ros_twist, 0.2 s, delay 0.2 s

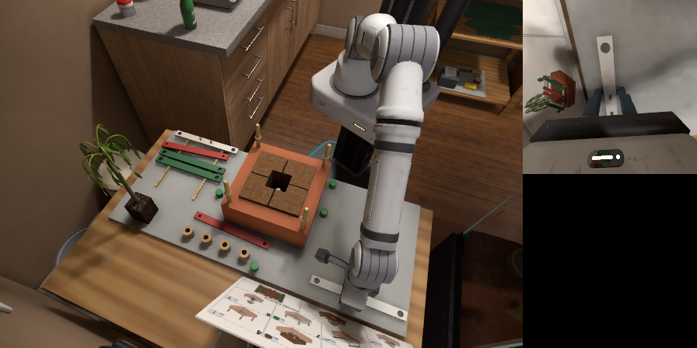R 585 392 28, -1 0 -100, -92 -40 0, 32. Camera 857 387 797, -39 -42 -82, -72 70 -1

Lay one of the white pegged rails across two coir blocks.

twist: {linear: {x: 0.000, y: 0.000, z: 0.000}, angular: {x: 0.00, y: 0.00, z: -0.02}}
gripper: {position: 0.032}
